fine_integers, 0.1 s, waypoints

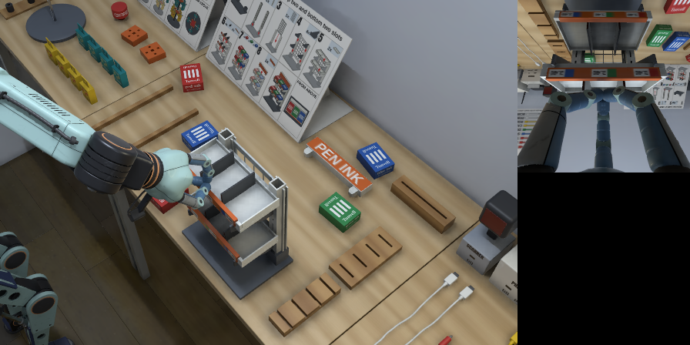R 399 -588 1150, 66 1 -75, 38 86 34, 0, tips 0 -9 143, 6 3 142, -6 3 142. Base. Camera 44 -1198 2062, 39 48 -79, 77 -64 -1
39921,-58807,114994,6354,23532,2483,0,0,-883,14312,626,257,14243,-568,266,14230,0,0,0

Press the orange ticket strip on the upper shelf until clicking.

40402,-58732,114587,6355,23604,2427,0,0,-415,14117,-53,-89,13866,136,-89,13840,-13,39,0
